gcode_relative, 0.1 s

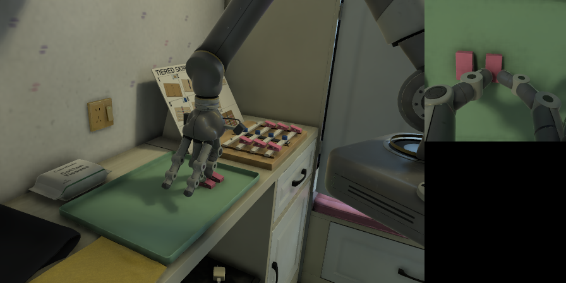R 452 254 42, 1 0 -100, -48 88 0, 6, tips 0 -16 176, 30 121 160, 0 12 178, -30 124 158. Base. Camera -228 649 418, 80 -49 -34, -51 -86 2

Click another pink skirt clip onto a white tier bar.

G91 G1 X0.0 Y0.0 Z0.0 A0.0 B0.0 C0.0 S0.0
M100 (thumb) 0.0 1.8 0.1
M100 (middle) 0.0 -1.7 -0.2
